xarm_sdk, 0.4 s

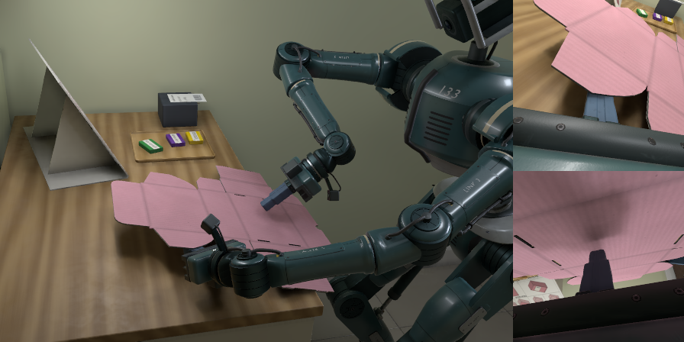R 475 -21 835, 77 0 -63, -1 100 0, 0. L 678 136 833, 33 -88 -34, -94 -35 0, 0. Base. Camera 837 1043 1464, -27 -86 -44, -96 26 7
right.set_servo_cartesian([475.4, -21.2, 834.8, -179.7, 50.8, -179.3])
right.set_gripper_position(0)
left.set_servo_cartesian([678.0, 136.2, 832.9, -179.4, -70.2, -70.3])
left.set_gripper_position(0)
base.move(0.0, 0.0, 0.0)

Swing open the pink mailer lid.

right.set_servo_cartesian([481.0, -20.4, 799.4, -179.9, 52.9, -179.5])
left.set_servo_cartesian([678.0, 136.2, 833.0, -179.4, -70.2, -70.3])
base.move(0.0, -0.1, 0.0)
